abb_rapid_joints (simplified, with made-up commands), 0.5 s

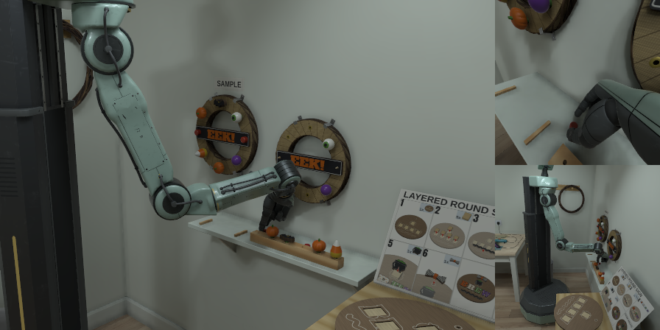R joints -24 15 88 41 -90 -36, 458 346 34, -36 11 -93, 30 95 0, 15, tips 20 32 149, 20 81 150, 8 52 90, -14 48 80. Torso joints 553. Camera 500 -1134 566, -7 97 -22, 100 7 1
MoveAbsJ [-24.1,15.0,88.0,40.6,-89.8,-36.3], v10, fine, tool0;
g_MoveTo 15.4;
Set_thumb [19.8,31.9,148.8];
Set_index [20.5,80.5,150.0];
Set_middle [7.9,52.3,90.1];
Set_ring [-13.7,48.4,79.6];
Set_torso [552.5];

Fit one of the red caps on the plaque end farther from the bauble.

MoveAbsJ [-24.1,14.6,86.0,40.6,-88.0,-37.9], v30, fine, tool0;
g_MoveTo 6.8;
Set_thumb [18.9,38.3,148.8];
Set_index [20.5,75.5,150.0];
Set_middle [7.9,52.2,90.4];
Set_ring [-13.7,48.4,79.5];
